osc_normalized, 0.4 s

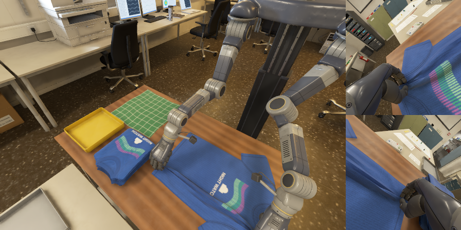R 674 -194 814, 0 0 -100, 100 0 0, 1, tips 17 47 117, 21 61 123, 4 64 123, -12 68 122, -28 70 109. L 675 228 814, 1 -1 -100, -100 0 -1, 9, tips 17 -41 120, 21 -63 123, 4 -67 124, -12 -67 122, -28 -69 110. Base. Camera 977 95 1514, -58 -46 -68, -63 78 1

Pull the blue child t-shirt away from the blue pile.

[0.000, 0.000, 0.000, 0.000, 0.000, 0.000, 0.84, -0.014, -0.097, 0.049, 0.002, 0.030, 0.018, 0.000, 0.002, 0.009, 0.000, -0.030, 0.000, -0.001, -0.028, 0.000, 0.000, -0.001, -0.002, 0.000, 0.000, 0.000, 0.79, -0.007, 0.045, 0.026, 0.000, -0.005, 0.011, 0.000, 0.006, 0.005, 0.000, 0.026, 0.000, -0.001, 0.030, 0.000, 0.000, 0.000, 0.000]
